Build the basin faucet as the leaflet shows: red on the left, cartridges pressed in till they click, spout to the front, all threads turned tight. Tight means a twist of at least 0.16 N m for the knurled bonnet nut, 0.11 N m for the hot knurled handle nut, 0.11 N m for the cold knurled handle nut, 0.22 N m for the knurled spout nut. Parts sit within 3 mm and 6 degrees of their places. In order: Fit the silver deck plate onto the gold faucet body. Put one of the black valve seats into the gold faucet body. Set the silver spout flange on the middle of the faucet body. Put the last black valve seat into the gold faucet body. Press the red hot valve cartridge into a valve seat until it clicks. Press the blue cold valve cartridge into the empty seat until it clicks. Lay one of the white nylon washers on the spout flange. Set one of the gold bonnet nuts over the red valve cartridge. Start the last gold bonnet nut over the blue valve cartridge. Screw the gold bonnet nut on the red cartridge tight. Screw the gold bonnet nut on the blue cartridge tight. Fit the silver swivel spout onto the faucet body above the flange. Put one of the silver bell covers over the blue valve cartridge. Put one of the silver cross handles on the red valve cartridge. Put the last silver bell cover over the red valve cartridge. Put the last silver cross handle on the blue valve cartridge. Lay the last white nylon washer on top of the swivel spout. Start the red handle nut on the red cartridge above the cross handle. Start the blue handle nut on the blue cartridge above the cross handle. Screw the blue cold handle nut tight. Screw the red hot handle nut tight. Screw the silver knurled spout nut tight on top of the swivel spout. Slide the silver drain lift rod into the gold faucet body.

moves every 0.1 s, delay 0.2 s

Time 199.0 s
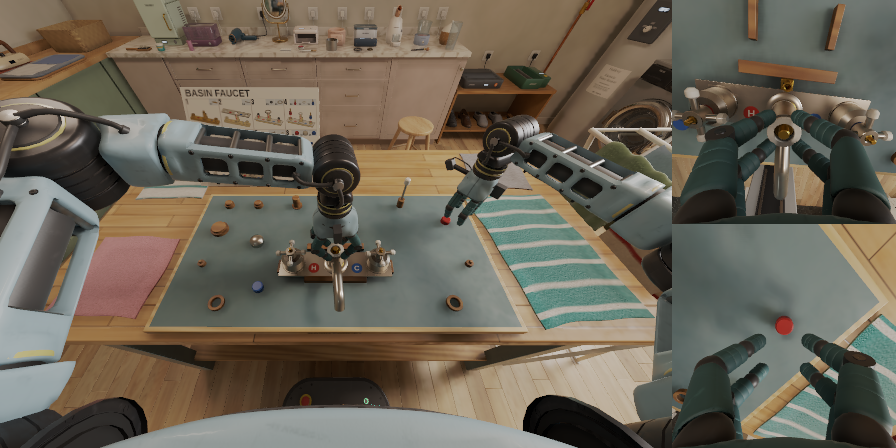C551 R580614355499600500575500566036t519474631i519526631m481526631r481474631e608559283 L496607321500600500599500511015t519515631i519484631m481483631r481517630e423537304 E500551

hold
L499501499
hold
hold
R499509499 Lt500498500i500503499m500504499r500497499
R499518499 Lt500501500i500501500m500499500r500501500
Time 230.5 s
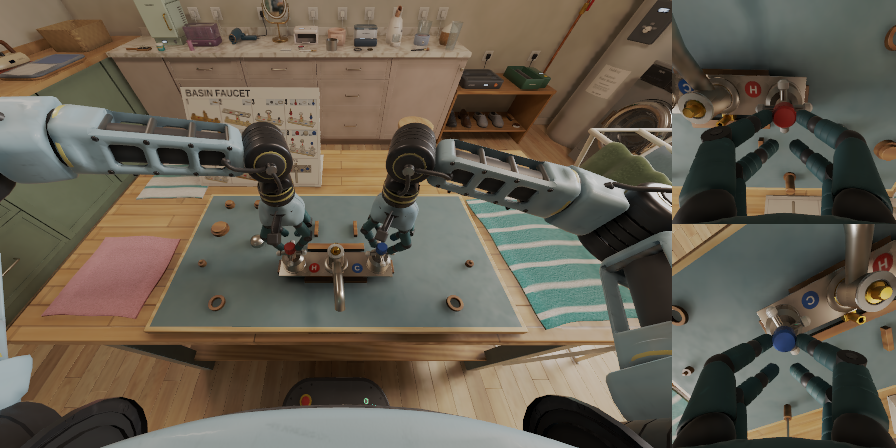C551 R524604325500600500410500544019t519483631i519518631m481508628r481493628e594557296 L471604326500600500400500499020t519518630i519482630m481493627r481508627e405529294 E500551

Rt500518492i500472486m500485492r500515492 Li500527488r500486493
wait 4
R499499499
hold
hold
R502498496500523500500 L504499497500524500500
R505498494500547500500e506499496 L508500496500549500500
R506499491500564500500e509499494 L510500494500566500500
R506499490500569501500e508499494 L510500493500572500500
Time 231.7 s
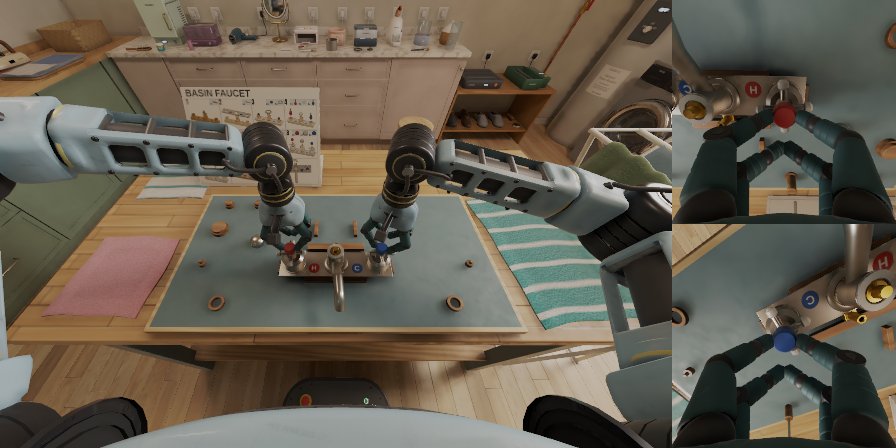C551 R524604325500600500413500549018t518484630i519518631m481506627r481495627e594557296 L471604326500600500400500506018t519518630i519483631m481495627r481506627e405529294 E500551

R504499488500571500500e507500495 L508500491500573500500
R501499488500571500500e504501497 L506499489500574500500
R499499488500571500500e503500498 L504500488500573500500
R497499488500571500500 L501500488500574500500
R495499489500571500500 L499500488500574500500
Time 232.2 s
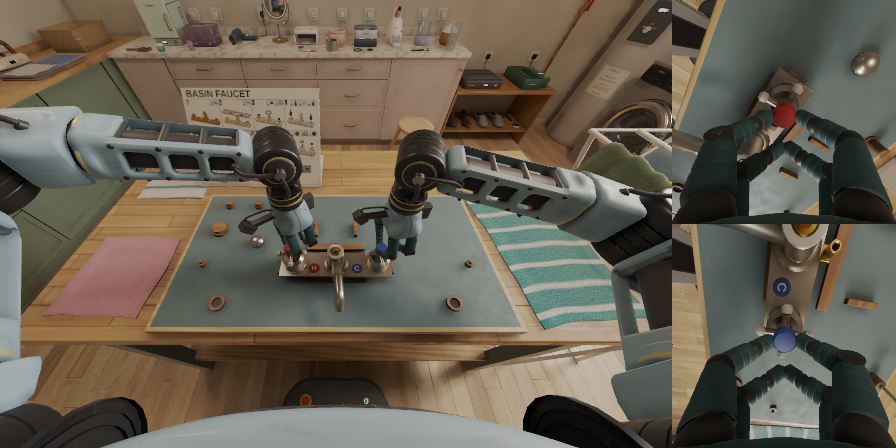C551 R527605321500600500493500600018t518484630i519518631m481506627r481495627e597558294 L475605323500600500454500589018t519518630i519483631m481495627r481506627e406532296 E500551

R493499491500571500500 L496500488500574500500e493506498
R491499493500571500500 L494500489500573500500e490504496
R490499494500571500500 L492500490500573499500e490505495
R489499496500571500500 L490500493500574500500e489507495
R489499499501571500500 L489500495500574500500e489507495
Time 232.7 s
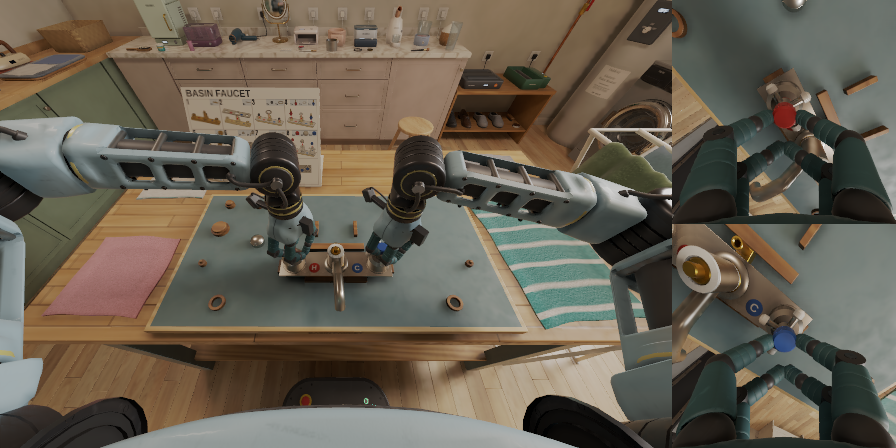C551 R524604317500600500589500546018t518484630i519518631m481506627r481495627e596558295 L475604318500600500567500574018t519518630i519483631m481495627r481506627e403535296 E500551

R489499501501570500500 L489500497500574500500e489507495
R490499503501570500500 L489500500500574500500e490507495
R491499505500571500500 L489500502500574500500e490508495
R493499507500571500500 L490500504500574500500e492507496
R495499508500571500500 L492500507500573500500e493507497
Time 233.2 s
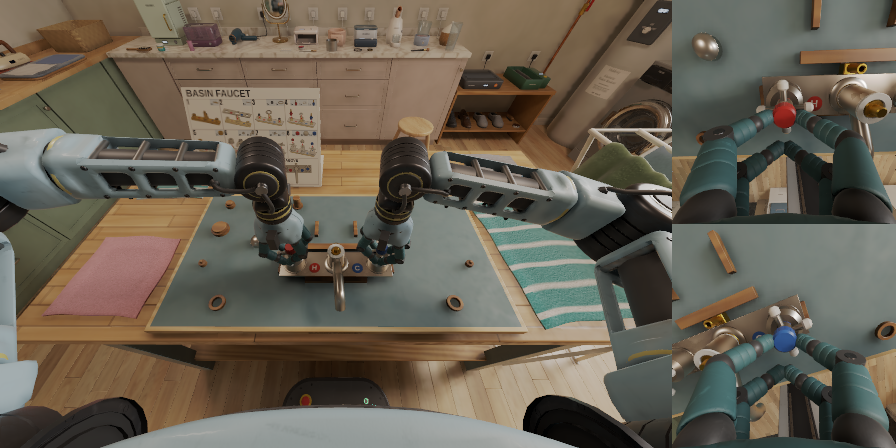C551 R520605317500600501589500455018t518484630i519518631m481506627r481495627e593558297 L471605317500600500599500485018t519518630i519483631m481495627r481506627e399538294 E500551

R497499509501571500500 L494500508500573500500e497506499
R499499509501570500500 L496500509500574500500e500506501
R501499509500570500500 L498500510500574500500e501505502
R504499509500570500500 L501500510500574500500
R506499508500571500500 L503500510500574500500
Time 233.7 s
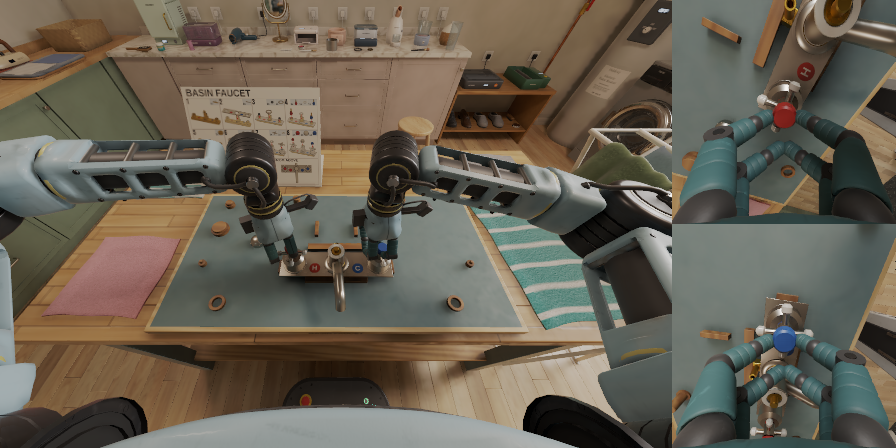C551 R517604321501600500494500400018t518484630i519518631m481506627r481495627e590559299 L467605320500600500521500402018t519518630i519483631m481495627r481506627e396541292 E500551

R508499506500571500500 L506500509500574500500
R509499505500571500500 L507500507500570500500
R510499503500571500500 L506499504500549500500
R510499501500567499500 L503500501500526500500
R507499499500547500500
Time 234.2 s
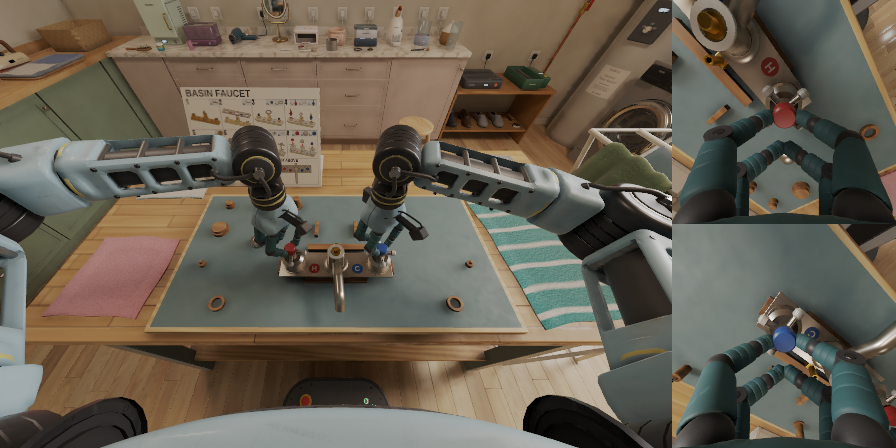C551 R520605325500600499416500446018t518484630i519518631m481506627r481495627e591560298 L468605324500600500430500428018t519518630i519483631m481495627r481506627e398543294 E500551

R503499498500525500500
hold
hold
hold
hold
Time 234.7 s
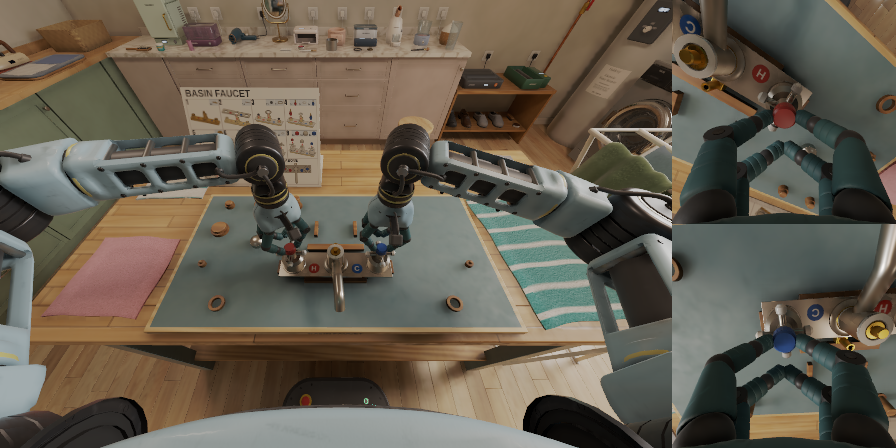C551 R522605326500600499400500507018t518484630i519518631m481506627r481495627e592560297 L469605325500600499416500446018t519518630i519483631m481495627r481506627e398544294 E500551

Rt500509497i500485494m500493496r500508496 Lt500491497i500514494m500507496r500493496
Rt500499500i500499500m500500501r500499500 Lt500501500i500501500m500499500r500499500
Rt500498500i500502500m500502500r500498500 Lt500502500i500498500m500498500r500502500
Rt500496500i500504500m500504500r500496500 Lt500504500i500496500m500496500r500504500
Rt500495500i500506500m500510501r500490501 Lt500504500i500496500m500496500r500505500
Rt500494500m500512503r500488503 L500499499m500497500
Rt500497500i500502500m500512503r500488503 Lt500500501m500493501r500507501
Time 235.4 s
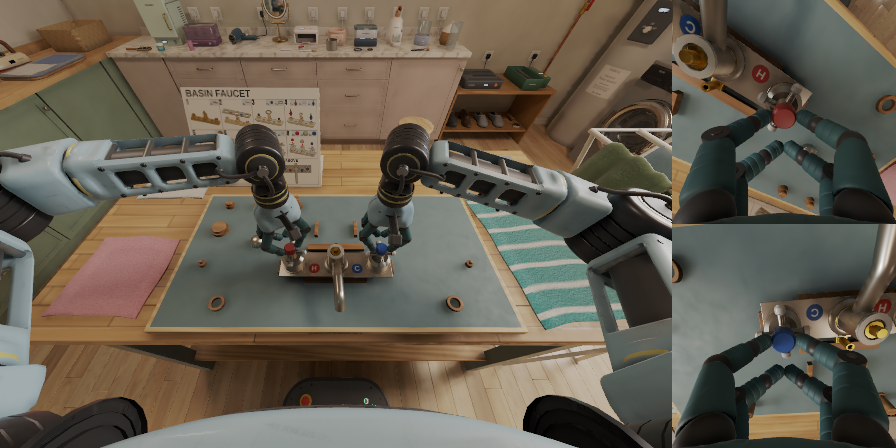C551 R522605325500600499400500507024t518480631i519520631m481508627r481492627e592560297 L469605325500600499416500446024t519520630i519480631m481492627r481508627e399544295 E500551

Rr500491502 Lt500500501m500490503r500509503
R499500499500487500500t500501500m500505501r500494501 L499499498501488500500i500499500m500490503r500510503e500496499
R495500499500465500500m500503501r500496501e494496504 L496500495501466500500t500501500m500492503r500508503
R492499497500446500500 L494500492500446500500m500494502
R490499495500435500500m500502501 L494499490500435500500r500503501
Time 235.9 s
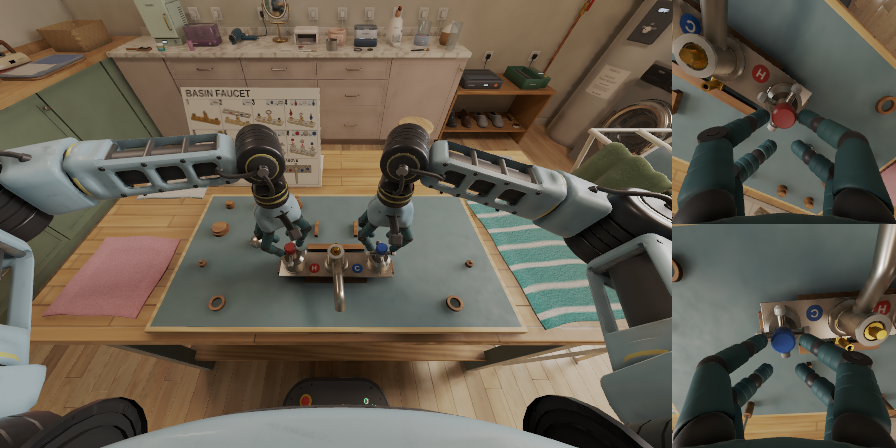C551 R522605326500600499400500498032t518476631i519524631m481521630r481478630e592560297 L469605325500600500420500440029t519523631i519477631m481481630r481519630e398542294 E500551

R490499493501431500500 L495499489500432500500r500502501
R491499492501430500500m500501500 L498499488500431500500e496495496
R493499490500430500500 L500500488500431500500e498494497
R496500489500431500500 L503500488500431500500e500494499
R498500488500431500500 L505499489500430500500e503495501
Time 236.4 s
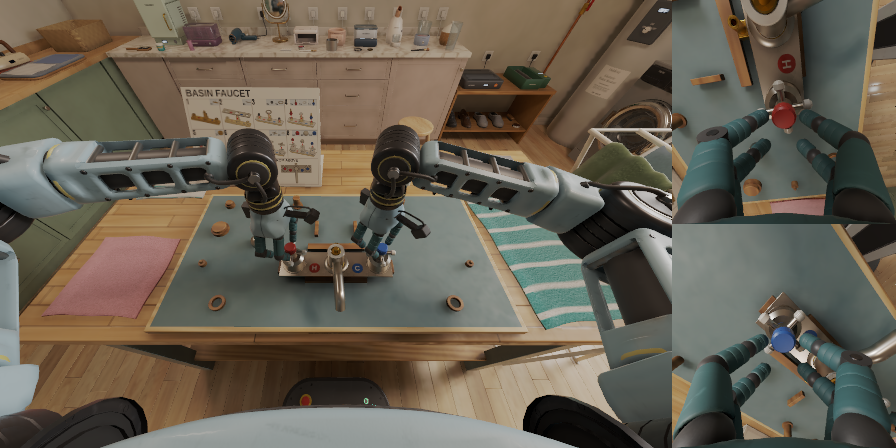C551 R518604324501600500445500417031t518476631i519524631m481523631r481477631e589559299 L467605321500600500504500400030t519523631i519477631m481477631r481523631e396541292 E500551

R501500488500430500500 L507499490500430500500e504495502
R503499488500430500500 L508500492500430500500e506495503
R505499489500430500500 L510500494500431500500e507494504
R507499490500431500500 L511499495500431500500
R508500491500431500500 L511499497500431500500
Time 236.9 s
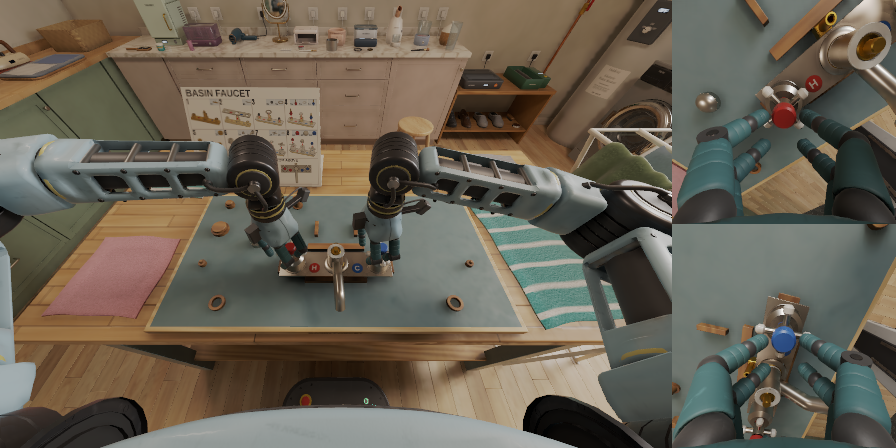C551 R518604319501600500534500406031t518476631i519524631m481524631r481477631e590558298 L469605317500600500583500444030t519523631i519477631m481477631r481523631e397539293 E500551

R510500493499430500500 L511499500500431500500
R511500496499430500500 L511500502500431500500e511494506
R511499498500430500500 L510500505500431500500e510493505
R511499500500430500500 L508500506500431500500e512493505
R510499502500430500500 L506499508500430500500e510494504
